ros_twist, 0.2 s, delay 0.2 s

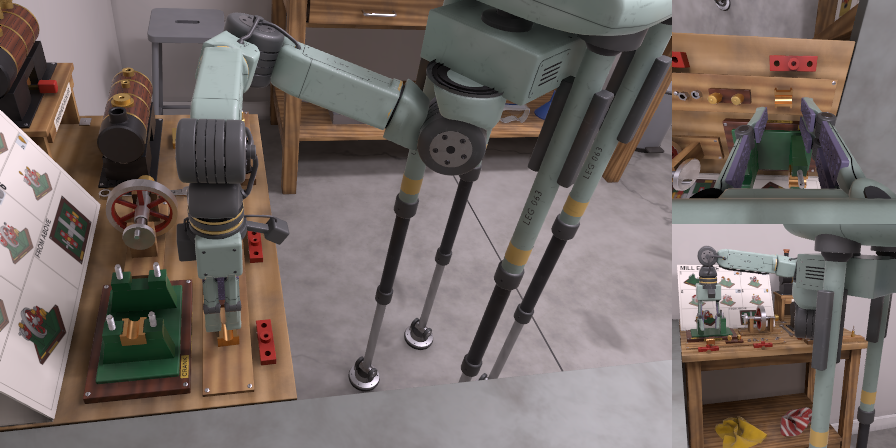R 690 -6 83, 0 0 -100, 51 86 0, 42. Base. Camera 955 425 666, -56 -51 -65, -73 68 9

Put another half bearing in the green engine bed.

twist: {linear: {x: -0.001, y: 0.004, z: -0.029}, angular: {x: -0.01, y: -0.01, z: 0.00}}
gripper: {position: 0.042}
cmd_vel: {linear: {x: 0.000, y: 0.000}, angular: {z: 0.00}}
